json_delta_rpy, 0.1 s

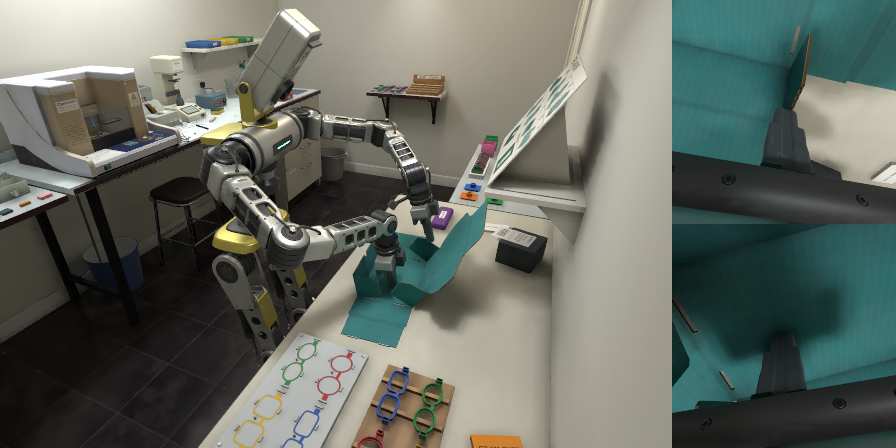R 476 -81 16, 15 12 -98, -3 99 11, 0. L 547 78 95, 31 0 -95, -1 100 -1, 0. Base. Camera 683 -1018 736, -33 81 -48, 93 37 -2

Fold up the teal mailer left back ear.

{"right": {"position": {"x": 0.0, "y": -0.1, "z": 1.5}}, "left": {"position": {"x": -7.6, "y": -0.3, "z": -1.8}, "rotation": {"roll": 0.0, "pitch": -1.0, "yaw": 0.0}}}
